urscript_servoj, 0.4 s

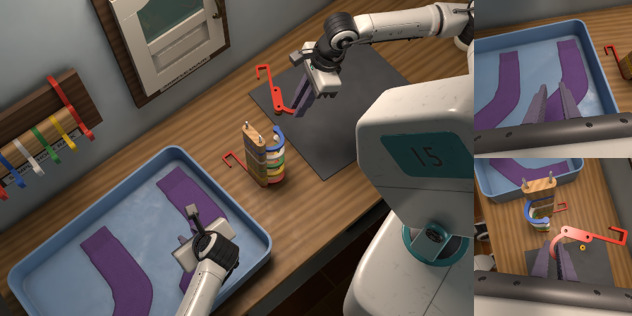R joints 93 65 -87 110 -84 75 -6, 476 -246 217, 20 27 -94, 78 -63 -1, 15. L joints 94 48 -107 121 -129 61 71, 518 148 147, 55 -15 -82, -26 -97 0, 27. Torso joints 398. Base. Camera 98 384 1331, 33 -34 -88, -81 -59 -8
servoj([1.6306, 1.1354, -1.5210, 1.9207, -1.4636, 1.3160, -0.1055]) # right
rq_move(225) # right
servoj([1.6378, 0.8369, -1.8727, 2.1101, -2.2567, 1.0631, 1.2385]) # left
rq_move(201) # left
set_torso([0.398])
set_base([0.000, 0.000, 0.0000])

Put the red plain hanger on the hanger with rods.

servoj([1.7031, 0.9557, -1.4382, 1.7456, -1.2675, 1.4970, -0.5235]) # right
rq_move(254) # right
